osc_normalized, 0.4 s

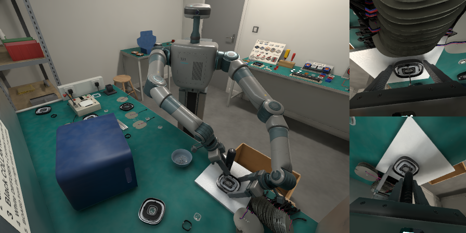R 637 294 120, -3 56 -83, -100 -7 -1, 33. L 668 354 33, -27 -51 -82, 88 -47 0, 109. Base. Camera 1246 155 825, -80 -18 -57, -24 97 2

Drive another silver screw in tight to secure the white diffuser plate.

[0.004, -0.001, -0.007, 0.000, 0.000, 0.000, 0.62, 0.000, 0.000, 0.000, 0.000, 0.000, 0.000, -0.55, 0.000, 0.000, 0.000]
